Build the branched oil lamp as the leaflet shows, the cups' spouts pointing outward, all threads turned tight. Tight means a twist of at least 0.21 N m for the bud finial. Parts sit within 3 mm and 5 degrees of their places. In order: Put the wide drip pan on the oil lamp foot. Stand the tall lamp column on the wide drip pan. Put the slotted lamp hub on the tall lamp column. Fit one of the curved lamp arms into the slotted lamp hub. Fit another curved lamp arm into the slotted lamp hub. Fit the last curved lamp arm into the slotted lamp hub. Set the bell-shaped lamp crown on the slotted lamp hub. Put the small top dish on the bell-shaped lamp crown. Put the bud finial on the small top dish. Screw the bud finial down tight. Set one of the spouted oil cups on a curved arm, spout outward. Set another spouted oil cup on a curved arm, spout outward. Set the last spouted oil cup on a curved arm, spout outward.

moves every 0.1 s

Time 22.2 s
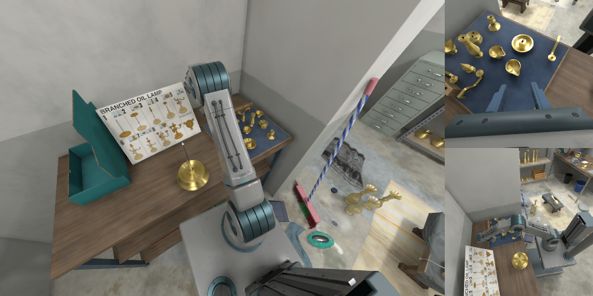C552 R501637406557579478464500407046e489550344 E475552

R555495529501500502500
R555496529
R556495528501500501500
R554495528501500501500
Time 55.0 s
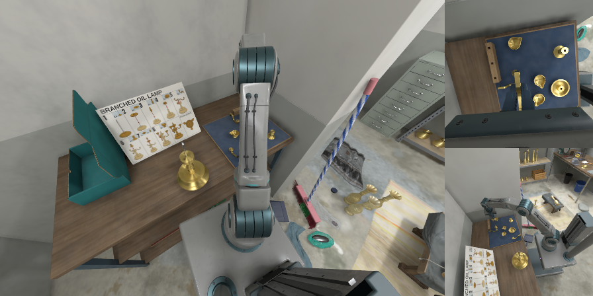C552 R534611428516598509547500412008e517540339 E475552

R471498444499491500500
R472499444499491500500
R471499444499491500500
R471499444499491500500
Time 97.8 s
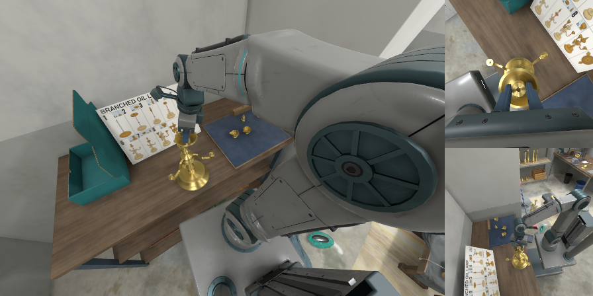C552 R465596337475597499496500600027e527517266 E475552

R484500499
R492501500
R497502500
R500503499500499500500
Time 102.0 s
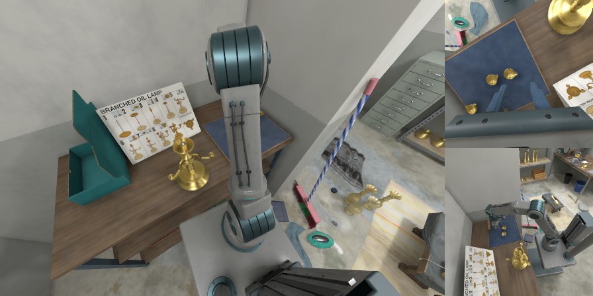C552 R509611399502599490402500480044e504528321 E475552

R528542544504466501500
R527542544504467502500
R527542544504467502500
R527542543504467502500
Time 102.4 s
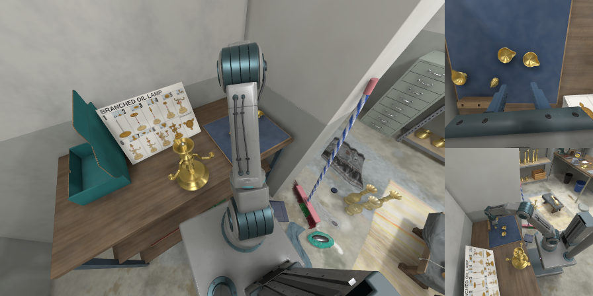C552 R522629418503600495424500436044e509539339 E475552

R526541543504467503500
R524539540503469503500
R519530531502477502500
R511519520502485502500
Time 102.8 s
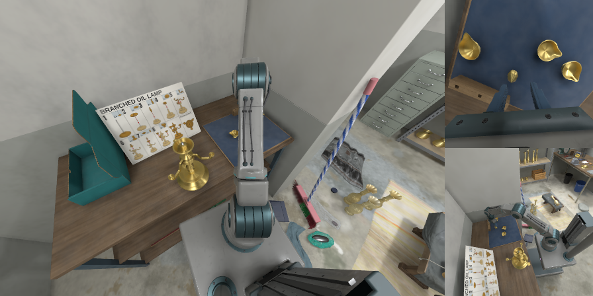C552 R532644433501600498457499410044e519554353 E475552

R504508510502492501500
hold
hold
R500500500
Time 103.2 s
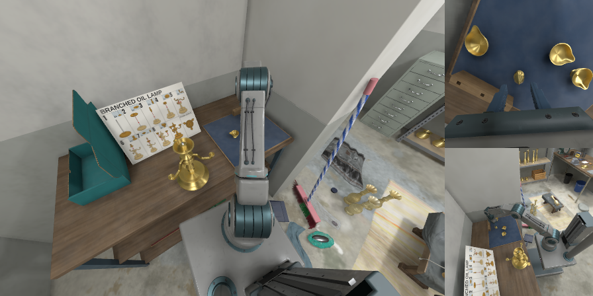C552 R534647436500600500464500407044e521557355 E475552

R500502500
R500509500
R499518500
R500527500
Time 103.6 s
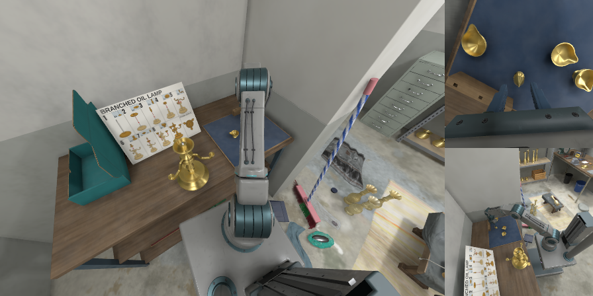C552 R534650436500600500464500407044e521558356 E475552

R500532500
R500530499
R500522500
R500511500
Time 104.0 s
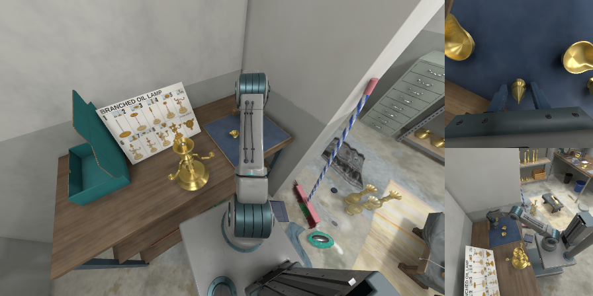C552 R534662436500600500464500407044e521563359 E475552

R500503500
hold
R500500500500500500460
R500500500500500500460
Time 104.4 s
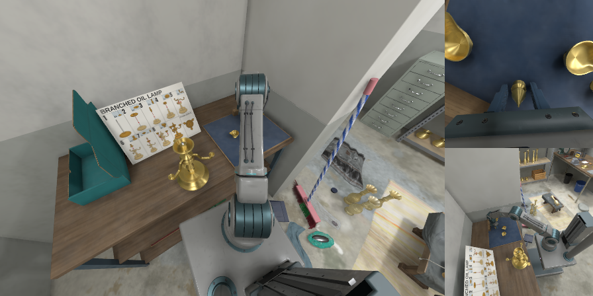C552 R534663436500600500464500407027e521564359 E475552

R500500500500500500473
hold
hold
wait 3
R500490500
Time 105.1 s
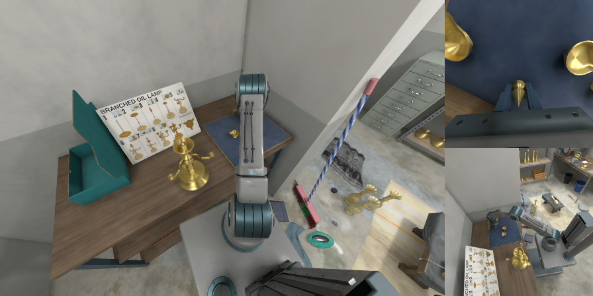C552 R534663436500600500464500407026e521564359 E475552

R499479498500499500500
R492465488501492500500
R484458475500484500500
R476458462500476500500
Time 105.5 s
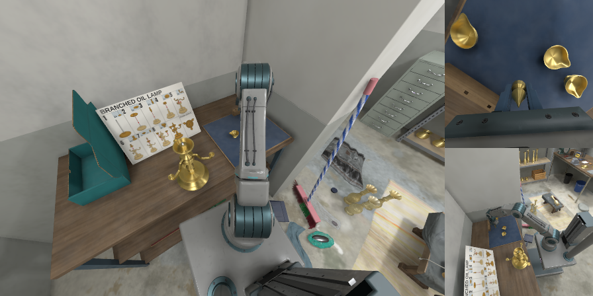C552 R529648429500600501479501402026e520553352 E475552

R471465454500470500500
R469470451500467500500
R468470450499467499500
R469470450499467499500
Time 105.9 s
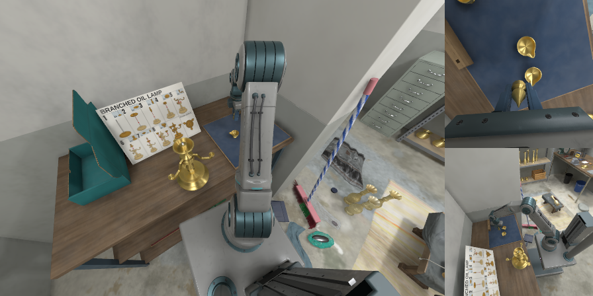C552 R516635409500600501526501403026e518535334 E475552

R469470450500466500500
R469470450500466500500
R468470450499467500500
R468470450499467500500
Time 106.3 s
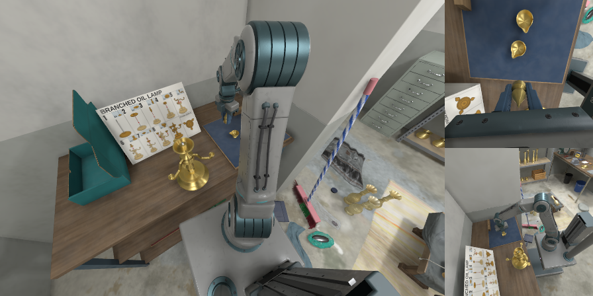C552 R502623388500600501569501427026e516523313 E475552

R469470450499467500500
R469470450500467500500
R468470450500467499500
R468470451499466499500
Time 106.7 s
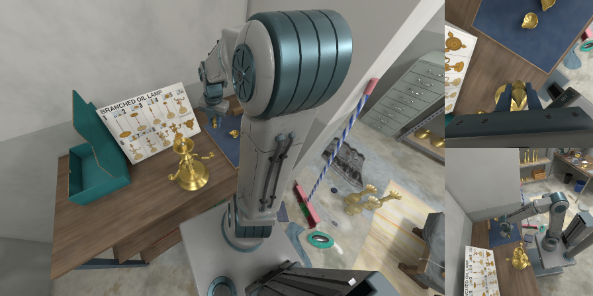C552 R489610367500600502595500468026e514517292 E475552

R468471451499466500500
R468474449499466500500
R467478447499466500500
R466484448499465500500
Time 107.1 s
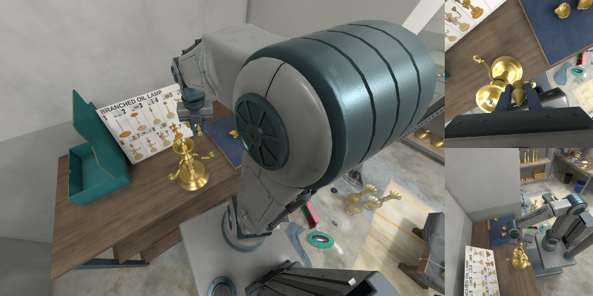C552 R475600345500600501598500518026e514516272 E475552

R468491451499466500500
R475496461499474500500
R484499474499483500500e510500493
R492500488499491501500e509500501
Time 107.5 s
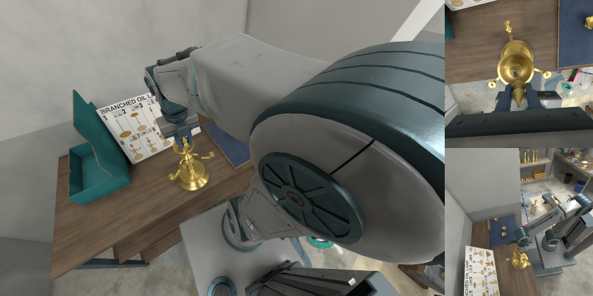C552 R466599331500600500587500549026e517517263 E475552

hold
hold
hold
R496500506
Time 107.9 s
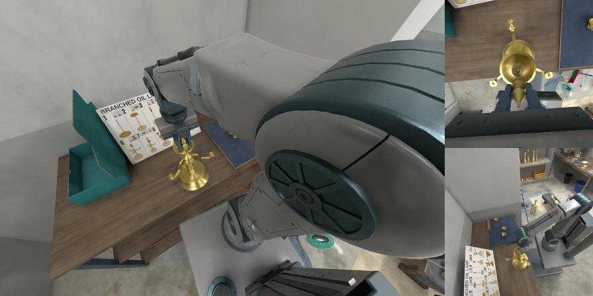C552 R465599331499600500586500550026e518517264 E475552

R492501511
R491501513
R493501511
R496500507
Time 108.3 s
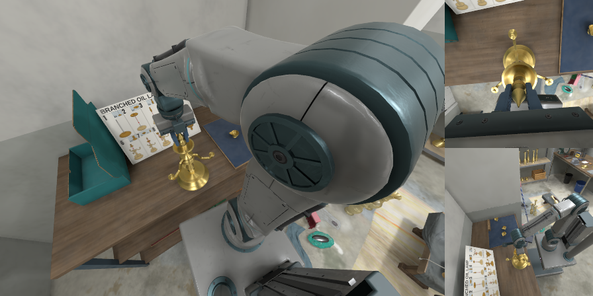C552 R462599336500600500586500550026e515516270 E475552

R498501503
R499502501
R500504500
R500504500
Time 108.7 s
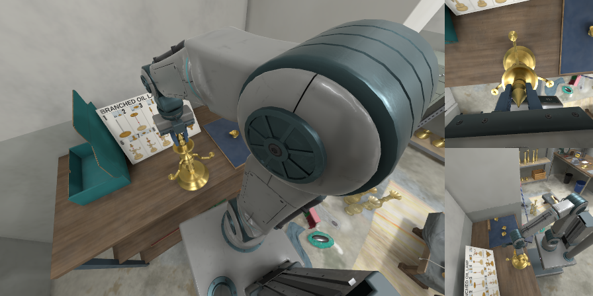C552 R461601336499600500586500550026e515516271 E475552

R500504500
R500504500
R500506500
hold
hold
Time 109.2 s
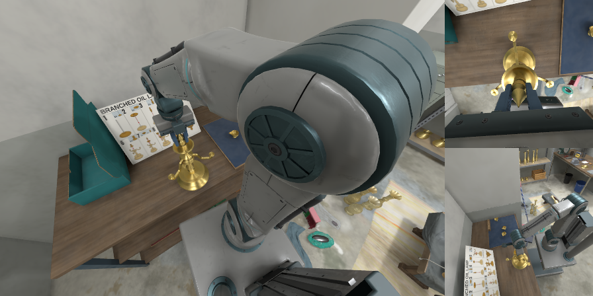C552 R461601337499600501586500550026e515516272 E475552

R502500497
R504495493
R508492486
R511493483
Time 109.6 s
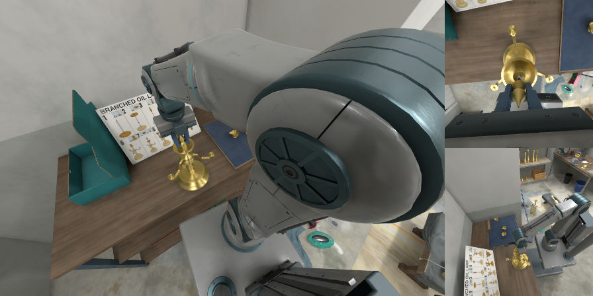C552 R464599332499600500586501550026e517516267 E475552

R508496488
hold
hold
hold
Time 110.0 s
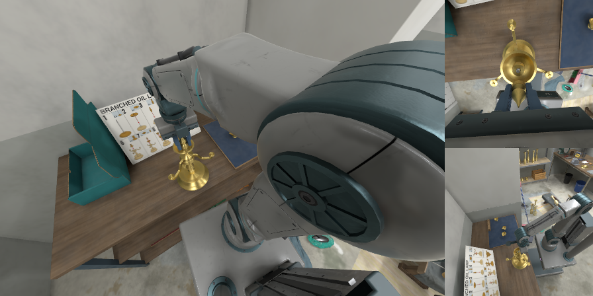C552 R465598330499600500586501550026e518517264 E475552

R496500506
R493501513
R492502515
R493502512
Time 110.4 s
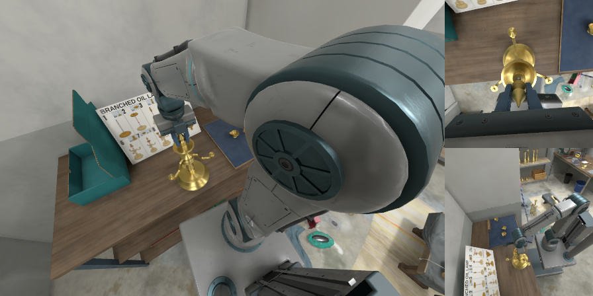C552 R463599334500600500586500550026e516516268 E475552

R496501507
R498502504
R499503501
R500504500
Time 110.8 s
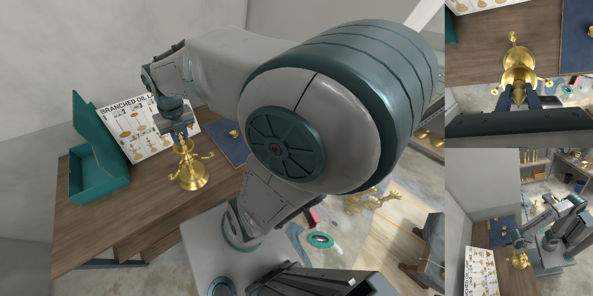C552 R461600337499600500586500550026e515516271 E475552

R500504500
R500504500
R500504500
R500505500
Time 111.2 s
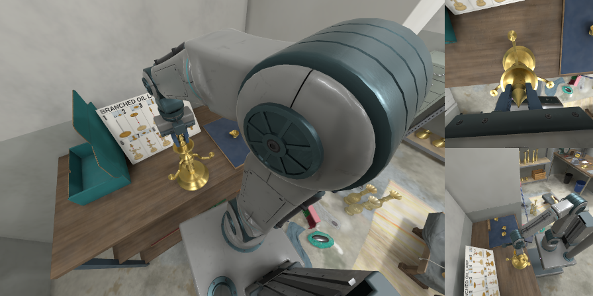C552 R462602337500600500586500550026e515516272 E475552

hold
hold
R499501500500515500500
R499500500500531500500
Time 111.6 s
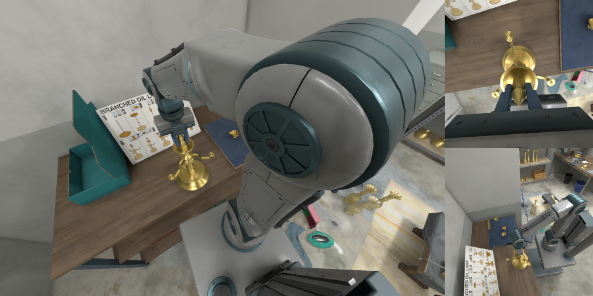C552 R462602337500600500593500537026e515516272 E475552

R499500500500546500500
R499500500500555501500
R499500500500559501500
R499500501500560500500
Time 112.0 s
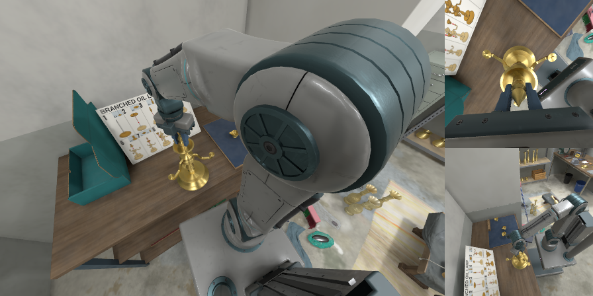C552 R461602337500600500591500459026e514516272 E475552

R499500501500561501500
R499500501501560501500
R500500501501560500500
R500500501501560501500
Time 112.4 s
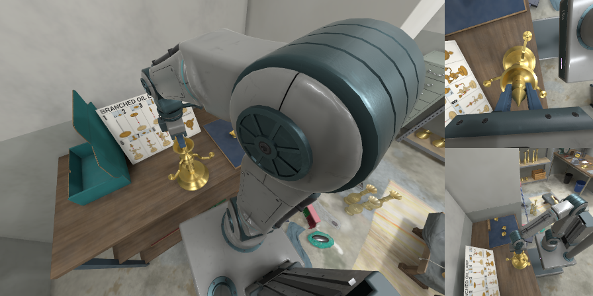C552 R461602337500600500526500403026e514516272 E475552

R500500501501561501500e495500496
R500500501500560500500
R501500501500560500500
R501500500501560501500
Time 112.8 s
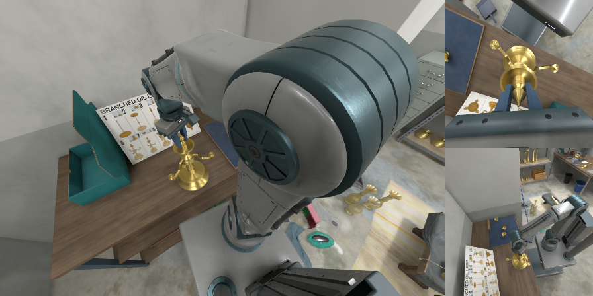C552 R461602337501600500441501419026e512516271 E475552

R501501500501560500500
R501501500500560500500
R501501500500561500500
R501501499500561500500
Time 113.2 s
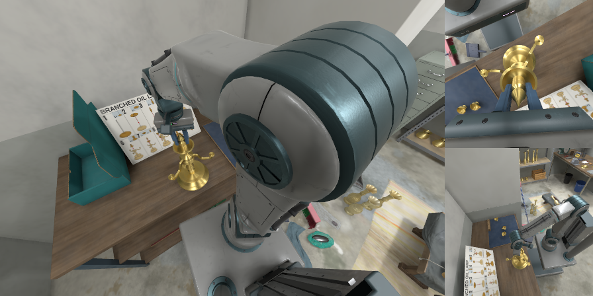C552 R461602338501600500400501495026e511516270 E475552

R501501499500560501500e495501495
R501501499500560501500
R501501499500560501500
R500501499500560501500
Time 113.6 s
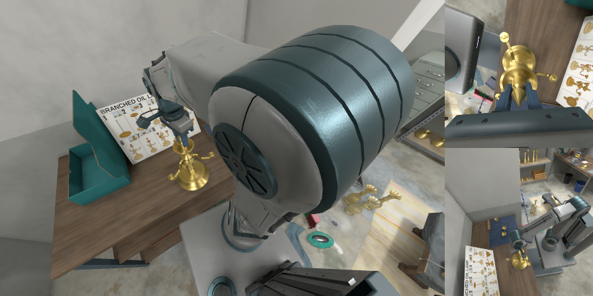C552 R462602337501600500425501566026e509516269 E475552

R500501499500560501500
R500501499500560501500e491502492
R500501499500560501500
R500501499500559500500
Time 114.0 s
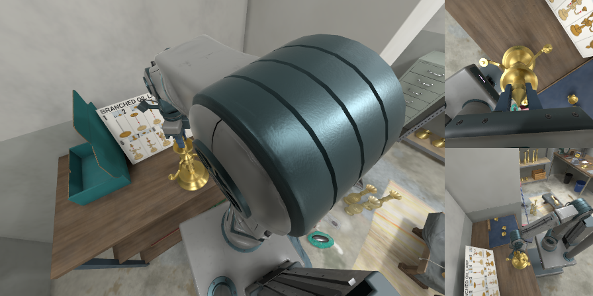C552 R462602337500600500515500599026e506517266 E475552

R499501499500551500500
R499501499501539500500
R499501500500522500500
hold
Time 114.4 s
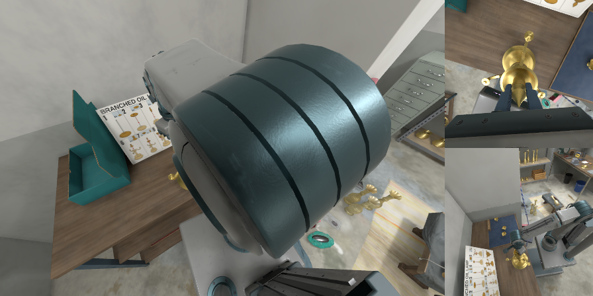C552 R462602337500600500559500581026e503518264 E475552

hold
hold
R500500500500500500500
hold
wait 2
